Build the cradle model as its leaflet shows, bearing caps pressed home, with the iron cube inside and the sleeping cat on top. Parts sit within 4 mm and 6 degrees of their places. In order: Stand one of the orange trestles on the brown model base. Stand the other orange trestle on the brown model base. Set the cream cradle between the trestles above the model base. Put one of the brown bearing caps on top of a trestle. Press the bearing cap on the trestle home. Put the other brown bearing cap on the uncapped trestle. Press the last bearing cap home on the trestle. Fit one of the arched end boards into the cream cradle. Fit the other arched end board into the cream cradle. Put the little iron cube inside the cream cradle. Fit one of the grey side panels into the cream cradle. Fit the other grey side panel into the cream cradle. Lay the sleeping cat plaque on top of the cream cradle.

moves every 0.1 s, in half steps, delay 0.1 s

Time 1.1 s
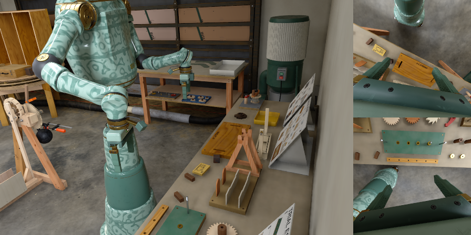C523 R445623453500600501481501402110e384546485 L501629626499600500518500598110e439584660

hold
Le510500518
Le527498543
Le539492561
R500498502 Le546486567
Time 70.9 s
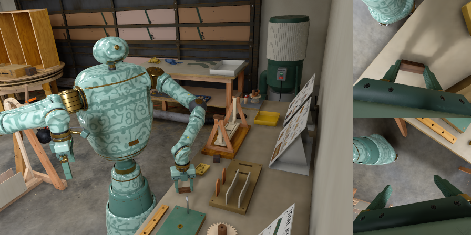C523 R389640471500600500526500404110e319597489 L491712521500600501599500511057e515631584

L500496500
L500478502500500500500
L502450502500502500500
L514420510500516500500
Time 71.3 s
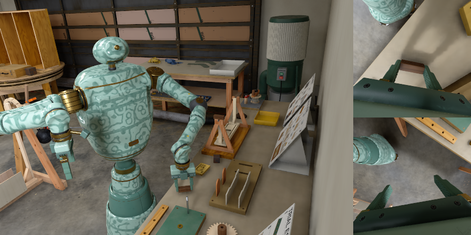C523 R389640471500600500526500404110e319597489 L491709522500600500599500511057e516630585

L527398521502534500500
L539388531502548500500
L545382537502556500500
L549384541502562500500
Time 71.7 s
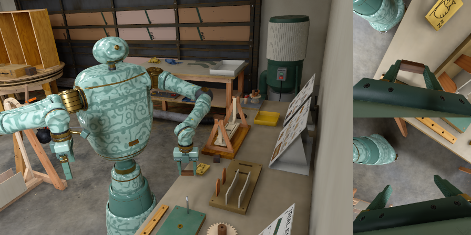C523 R389640471500600500526500404110e319597489 L497688526500600499599500484057e524619590

L553382541502566500500
L555386541502568500500
L555384543502570500500
L551392541502568500500
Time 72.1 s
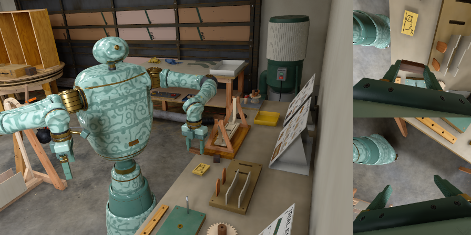C523 R389640471500600500526500403110e319597489 L508663534500600499580500440057e531606602

L547402537502566498500
L537424529502554498500
L524448519502538500500
L514472510502520500500
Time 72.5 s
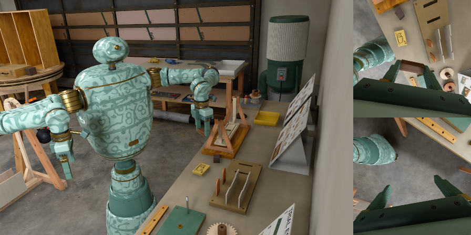C523 R389640471500600500526500403110e319597489 L517645541500600499548499412057e534598611

hold
hold
hold
B501502503
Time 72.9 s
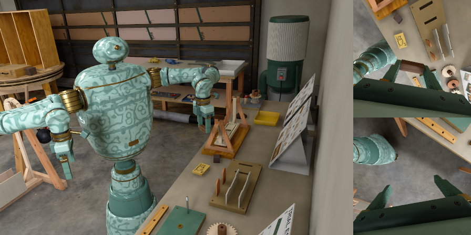C523 R389640471500600500526500404110e319597489 L518643542500600500543500410057e534596612

B502508511
B504517524
B506527536
B507536548
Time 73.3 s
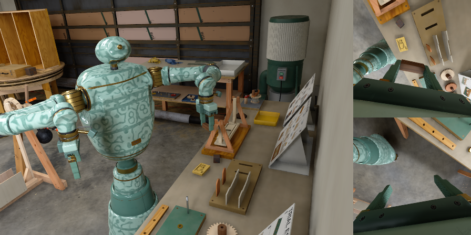C523 R398640472501600500531500405110e326597488 L525643549501600500547500412057e537596618

B508543558
B510549566
B511554573
B510557577
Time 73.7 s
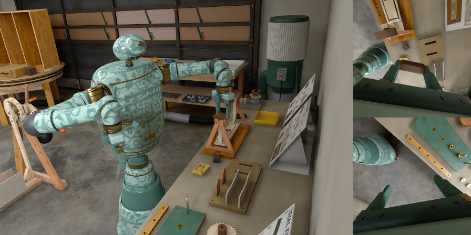C523 R438640483500600500547500412110e361597486 L548643581500600500562500422057e548596648

B510558579
B510558578
B510556576
B510552571
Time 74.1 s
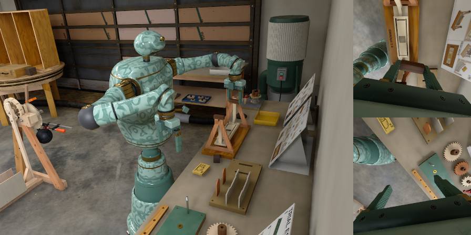C523 R485640508500600500566500425110e409597492 L570643629500600500578500438057e554596693

B510548566
B508541556
B507535547
B506526535
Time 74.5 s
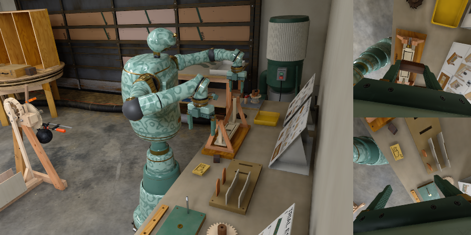C523 R518640534500600500579500438110e448597506 L579643669500600500589500454057e550596731

B504517522
B502508510
hold
L496498496
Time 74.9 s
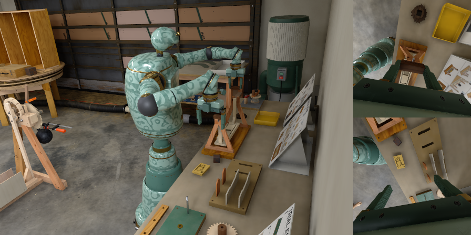C523 R527640544500600500582500443110e462597513 L580643682500600500591500459057e547596745

hold
hold
hold
hold
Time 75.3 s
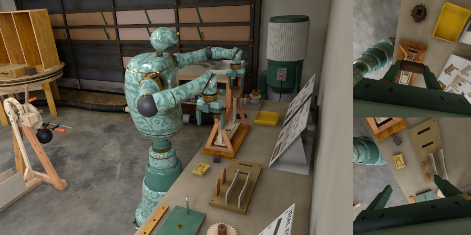C523 R526640543500600500582500443110e461597513 L580643681500600500591500458057e548596745

hold
hold
hold
L500508500492500498500
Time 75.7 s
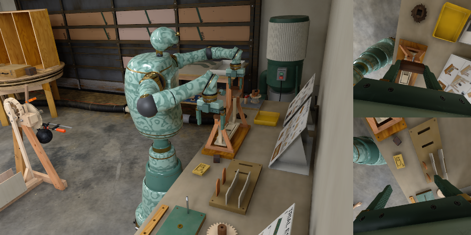C523 R526640543500600500582500443110e461597513 L580643681500600500591500458057e548596745

L500518496482502496500
L500524496472502495500
L500524494466502493500
L500522496470502493500
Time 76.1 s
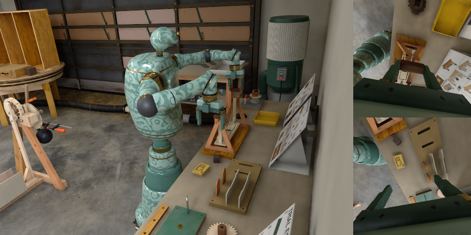C523 R526640543500600500582500443110e461597513 L580647680503599485590491458057e545602750

L500518496478502495500
L500512498488500496500
hold
L500500500
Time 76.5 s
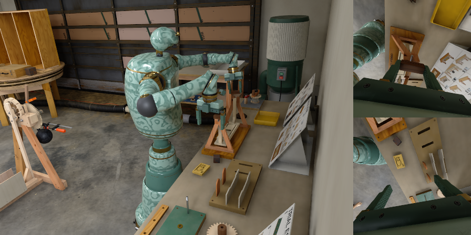C523 R526640543500600500582500443110e461597513 L580650680506596472590482460057e541609756

hold
L500500500
L500508498500502502500
L500518496
L500516496
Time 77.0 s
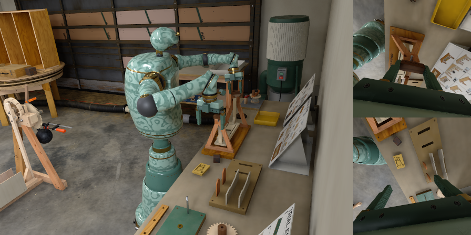C523 R526640543500600500582500443110e461597513 L581652679505596472590483459057e541609756

L500508498
L498502500
hold
L498500498
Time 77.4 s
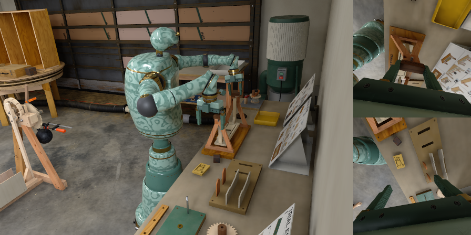C523 R526640543500600500582500443110e461597513 L581654679505596472590483459057e541611756

L496498494
L496498494
L498500496
L500502500
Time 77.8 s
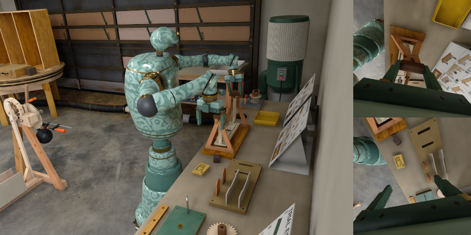C523 R526640543500600500582500443110e461597513 L580653678505596472590483459057e541611755

L500504502502500500500
L500506502514500504500
L500508500530500507500
L502512498538500507500
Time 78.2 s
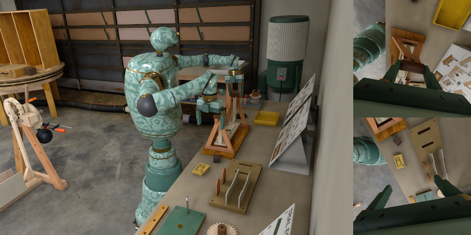C523 R526640544500600500582500443110e461597513 L580655678503598479590488458057e542610754

L502512498536502505500
L500506502524502503500
hold
hold
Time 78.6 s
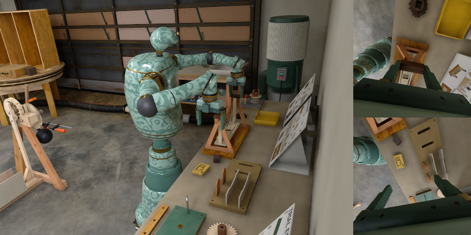C523 R526640543500600500582500443110e461597513 L581656678500600500590500456057e549605743

hold
L498502500500500500515
hold
hold
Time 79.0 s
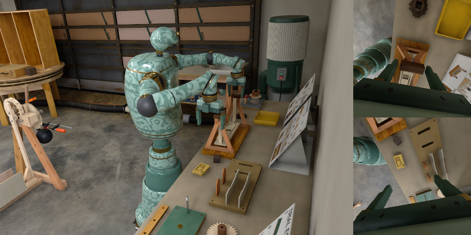C523 R526640543500600500582500443110e461597513 L580657678500600500590500456072e549605743

L500500500
L500498500
L500488500
L498476500
L498470502
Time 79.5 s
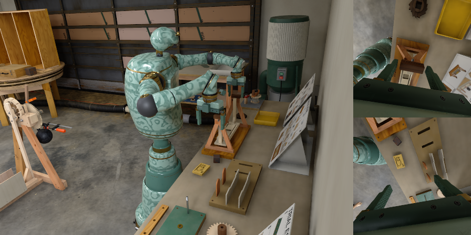C523 R526640543500600500582500443110e461597513 L581655678500600500590500456072e549604743

L498472502
L500482500
hold
hold
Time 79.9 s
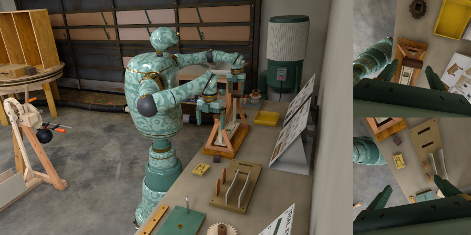C523 R526640543500600500582500443110e461597513 L581650678500600500590500456072e549601743

L498500500500500500460
L498500502500500500460
L498500502500500500469
L500500500
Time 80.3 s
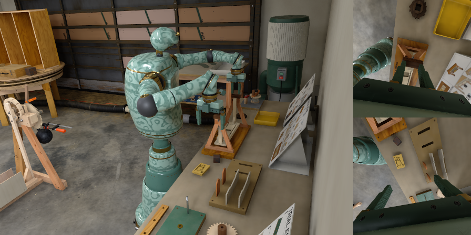C523 R526640543500600500582500443110e461597513 L581651678500600500590500456024e549601743

L500502500
L500512500
L500522500
L502526500
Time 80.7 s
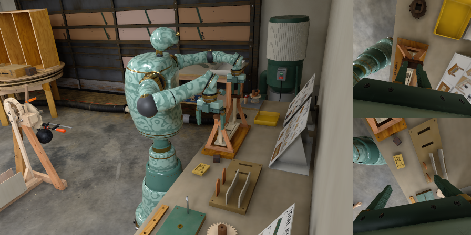C523 R526640543500600500582500443110e461597513 L581652678500600500590500456024e549602743

L502532502
L504534502
hold
hold
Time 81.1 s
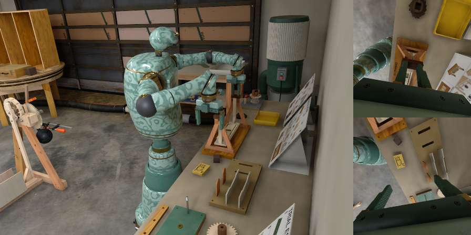C523 R526640543500600500582500443110e461597513 L581653678500600500590500456024e549603743

R510512496500512500500 L504510504
R512526492500526500500 L504488504
R516540488502542498500 L504468508
R516554482504554494500 L504454520
